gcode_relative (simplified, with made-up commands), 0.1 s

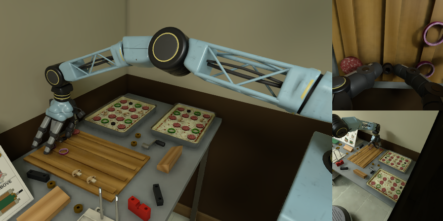R 1004 131 918, 7 4 -100, -22 98 2, 17, tips 0 -21 176, 30 115 165, 0 19 178, -30 117 164. Camera 175 573 1515, 51 -72 -46, -79 -61 8

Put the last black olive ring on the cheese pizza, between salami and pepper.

G91 G1 X0.0 Y0.0 Z6.0 A0.0 B0.0 C0.0 S2.6
M100 (ring) 0.0 -2.4 2.5
